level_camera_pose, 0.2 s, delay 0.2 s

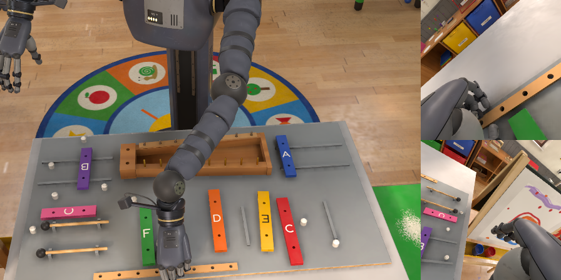R -452 807 1036, 0 100 0, -28 0 -96, 96, tips 15 -12 123, 21 106 124, 4 106 125, -13 107 122, -28 104 102. L -91 1099 649, 0 100 0, -9 0 100, 16, tips 17 -25 107, 17 -69 108, 6 -44 75, -10 -40 66, -21 -39 60. Camera 1104, 1 71 71, 100 -1 0
R387702509500600500472500404096t500500500i500500500m500500500r500500500l500500500 L477775412500600500491500600016t500500500i500500500m500500500r500500500l500500500

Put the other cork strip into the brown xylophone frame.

L477776412500600500491500600009t501495500i500505501m500499499l501500501
